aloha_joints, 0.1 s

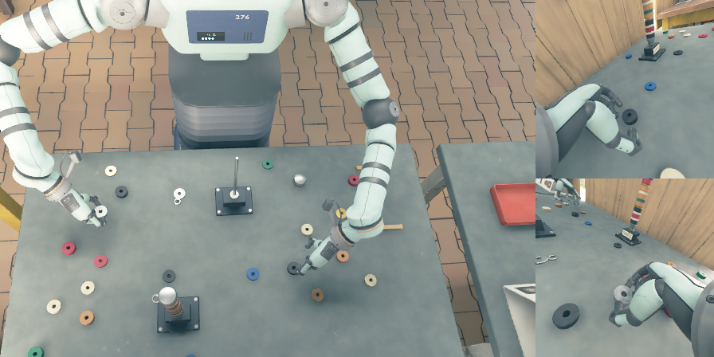R joints 23 78 -35 97 124 -41 -3, 460 -332 36, -16 44 -88, 94 34 0, 15, tips 14 19 91, 14 57 92, 5 37 56. L joints 53 40 -35 66 106 -66 10, 609 165 46, -24 -40 -88, -87 50 0, 28, tips 13 -11 91, 13 -68 91, 5 -36 62. Torso joints 212. Base. Camera 899 -54 1142, -42 13 -90, 9 99 10
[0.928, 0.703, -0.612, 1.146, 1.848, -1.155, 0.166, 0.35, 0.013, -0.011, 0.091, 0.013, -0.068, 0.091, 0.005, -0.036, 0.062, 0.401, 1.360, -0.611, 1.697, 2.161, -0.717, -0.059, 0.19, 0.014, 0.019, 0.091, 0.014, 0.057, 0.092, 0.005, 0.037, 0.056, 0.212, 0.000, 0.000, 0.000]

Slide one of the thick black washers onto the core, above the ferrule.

[0.928, 0.702, -0.612, 1.144, 1.848, -1.155, 0.165, 0.35, 0.012, -0.011, 0.090, 0.012, -0.067, 0.091, 0.005, -0.036, 0.062, 0.462, 1.427, -0.631, 1.803, 2.116, -0.710, 0.081, 0.00, 0.014, 0.024, 0.089, 0.015, 0.050, 0.089, 0.005, 0.037, 0.054, 0.212, 0.000, 0.000, 0.000]
